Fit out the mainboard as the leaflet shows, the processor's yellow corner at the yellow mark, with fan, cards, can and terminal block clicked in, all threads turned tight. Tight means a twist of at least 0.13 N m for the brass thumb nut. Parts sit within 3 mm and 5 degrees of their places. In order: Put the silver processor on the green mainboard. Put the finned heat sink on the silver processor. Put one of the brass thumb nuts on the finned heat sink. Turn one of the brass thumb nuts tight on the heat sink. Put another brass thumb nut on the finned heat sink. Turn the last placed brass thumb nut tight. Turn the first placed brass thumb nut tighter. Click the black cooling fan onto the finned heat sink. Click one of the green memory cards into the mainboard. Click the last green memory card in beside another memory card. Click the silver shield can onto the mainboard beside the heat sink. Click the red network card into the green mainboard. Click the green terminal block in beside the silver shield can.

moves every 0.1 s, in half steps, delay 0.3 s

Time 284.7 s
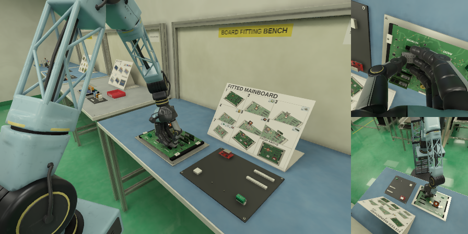C525 R491620448517598488422521559015t500481676i530508679m500519679r470510678e455470378

Rt500515494i500496498m500491497r500497498
hold
Rt500514495
R498500501
R498494501
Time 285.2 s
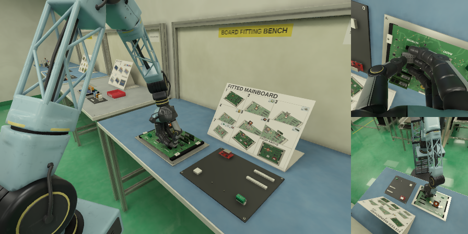C525 R491620448517598488422521559015t500482676i530504676m500520679r470506676e455470377

R498486501
R500478500
R500472500
R500478500
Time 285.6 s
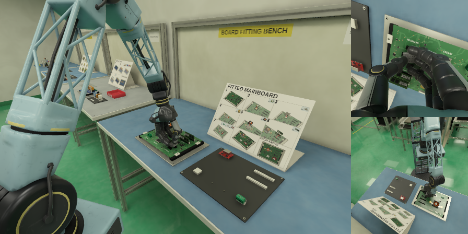C525 R491620448517598488422521559014t500485676i530504676m500523680r470506675e455470377

hold
hold
R500500500
hold
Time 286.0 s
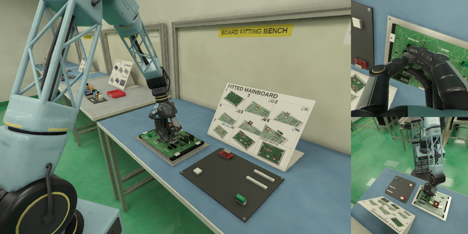C525 R490615448517598488422521559014t500486675i530504676m500524680r470505675e454468374

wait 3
R493488503504502503500
R481480511507506506500
R463482524514516511500
R448492536522524518500
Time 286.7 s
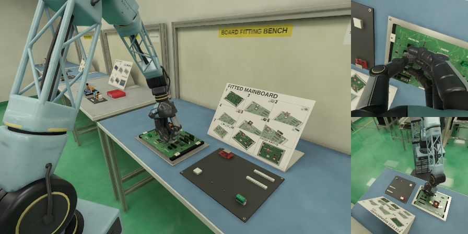C525 R490615448517598488422521559014t500486675i530504676m500524680r470505675e454468374

R440508542522528523500
R443518538519526522500
R460530528512518516500
R480530514
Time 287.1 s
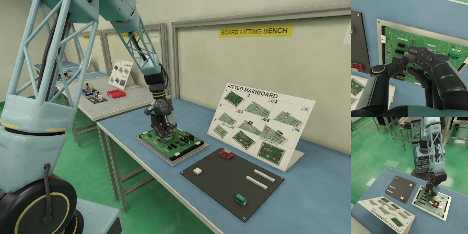C525 R482612454507600498429507570014t500486675i530504676m500524680r470505675e454466371

R494520505502502504500
hold
hold
hold
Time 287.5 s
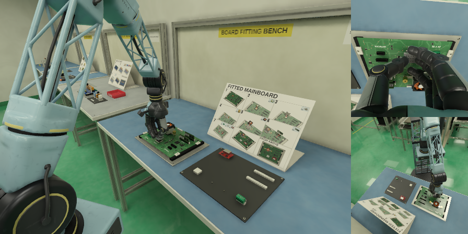C525 R475617459498600504436496577014t500486675i530504676m500524680r470505675e456469374

R499504498501500502500
R500506500
R500506500
R500506500
